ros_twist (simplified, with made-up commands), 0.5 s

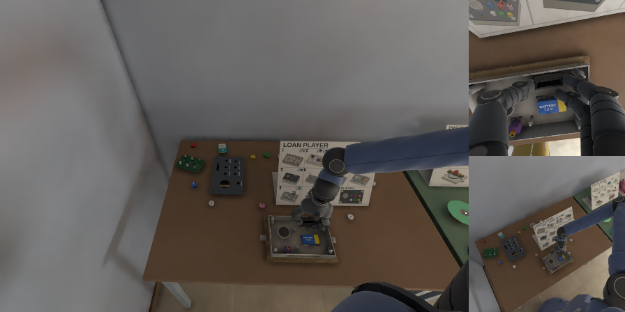R 478 -417 50, 1 -2 -100, -45 -89 1, 42, tips 0 -34 177, 15 37 178, -15 25 176. Base. Camera 132 -27 924, 66 -15 -74, -23 -97 0

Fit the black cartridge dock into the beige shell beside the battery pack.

twist: {linear: {x: 0.000, y: 0.001, z: -0.003}, angular: {x: 0.00, y: 0.00, z: 0.00}}
gripper: {position: 0.049}
thumb: {thumb_x: 0.000, thumb_y: -0.024, thumb_z: 0.005}
index: {index_x: 0.000, index_y: 0.034, index_z: 0.006}
middle: {middle_x: 0.000, middle_y: 0.008, middle_z: 0.000}
cmd_vel: {linear: {x: 0.000, y: 0.000}, angular: {z: 0.002}}
